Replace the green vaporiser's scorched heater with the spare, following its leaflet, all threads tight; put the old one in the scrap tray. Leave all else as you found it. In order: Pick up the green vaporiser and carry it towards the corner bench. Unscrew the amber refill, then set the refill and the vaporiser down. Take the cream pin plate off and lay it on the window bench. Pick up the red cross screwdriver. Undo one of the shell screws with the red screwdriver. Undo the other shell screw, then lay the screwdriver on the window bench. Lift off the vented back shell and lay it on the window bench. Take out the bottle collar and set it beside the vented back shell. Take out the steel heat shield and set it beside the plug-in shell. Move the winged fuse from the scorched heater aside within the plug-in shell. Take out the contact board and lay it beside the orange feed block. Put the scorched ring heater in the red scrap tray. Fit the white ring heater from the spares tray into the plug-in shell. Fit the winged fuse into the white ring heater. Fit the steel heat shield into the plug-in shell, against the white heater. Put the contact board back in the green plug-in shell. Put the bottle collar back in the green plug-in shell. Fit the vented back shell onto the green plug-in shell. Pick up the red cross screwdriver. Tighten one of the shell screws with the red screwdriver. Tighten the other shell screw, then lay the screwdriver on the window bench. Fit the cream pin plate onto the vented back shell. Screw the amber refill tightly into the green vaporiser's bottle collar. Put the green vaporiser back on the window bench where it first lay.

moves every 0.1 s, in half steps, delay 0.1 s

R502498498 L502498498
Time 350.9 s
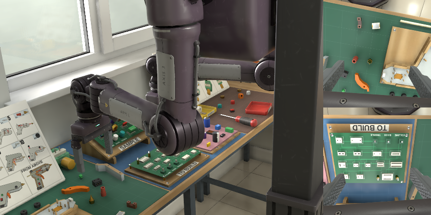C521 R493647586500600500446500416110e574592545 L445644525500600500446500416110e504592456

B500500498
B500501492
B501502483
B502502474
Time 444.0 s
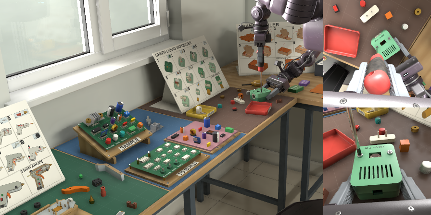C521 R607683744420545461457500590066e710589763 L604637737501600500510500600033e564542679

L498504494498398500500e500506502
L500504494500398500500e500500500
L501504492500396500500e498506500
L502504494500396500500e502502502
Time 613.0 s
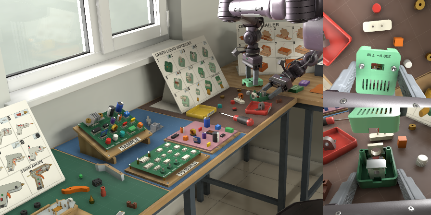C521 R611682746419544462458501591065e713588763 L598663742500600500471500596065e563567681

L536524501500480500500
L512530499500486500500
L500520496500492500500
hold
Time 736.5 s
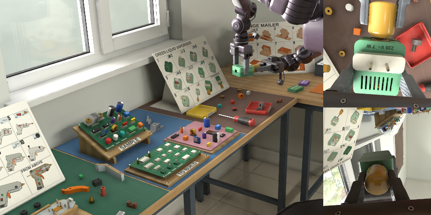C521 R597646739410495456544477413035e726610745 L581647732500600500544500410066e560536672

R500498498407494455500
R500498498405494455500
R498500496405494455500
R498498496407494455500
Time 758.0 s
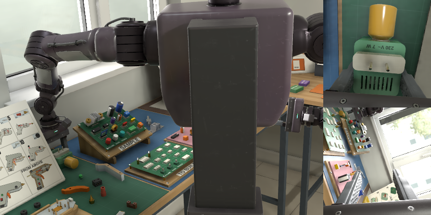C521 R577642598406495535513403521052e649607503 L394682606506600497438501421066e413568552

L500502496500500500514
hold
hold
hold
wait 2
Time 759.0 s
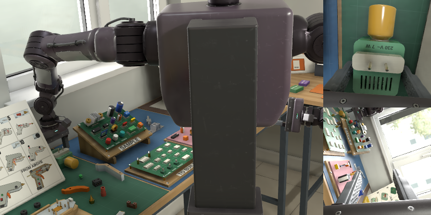C521 R577642598406495535513403521052e649607503 L394680606506600497438501421080e412566550

L510420495
L525422488
L542430479
L552446470
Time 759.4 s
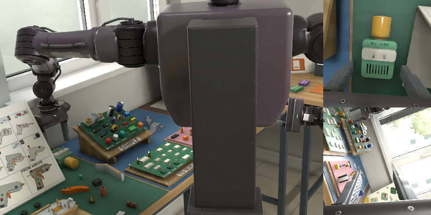C521 R577642598406495535513403521052e649607503 L398663605506600497438502421080e407562540

L555460462
L551470464
L544476469
L536482475
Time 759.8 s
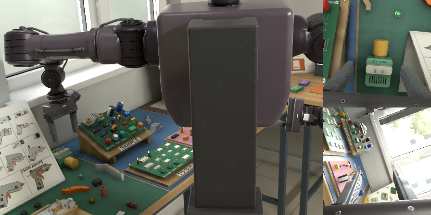C521 R577642598406495535513403521052e649607503 L409655597506600497438501421080e405561529

L530486480
L517490487
hold
hold
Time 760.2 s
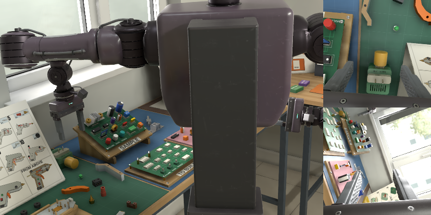C521 R577642598406495535513403521052e649607503 L414653594506600497438501421080e405561527

hold
hold
L502498496
L504498496
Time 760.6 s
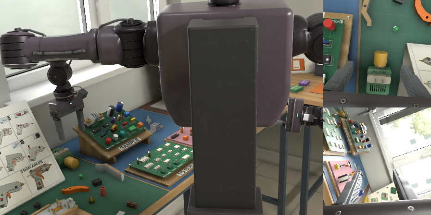C521 R577642598406495535513403521052e649607503 L414653594506600497438501421080e405561527

hold
hold
L502498498
hold
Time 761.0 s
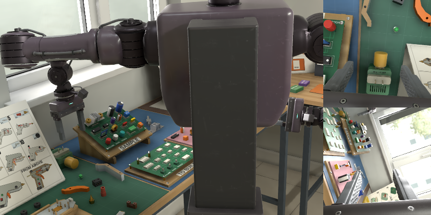C521 R577642598406495535513403521052e649607503 L414653594506600497438501421080e405561527

hold
hold
hold
hold
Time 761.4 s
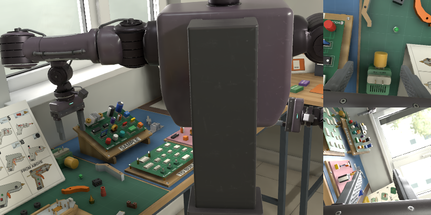C521 R577642598406495535513403521052e649607503 L415653594506600497438501421080e405561527

done
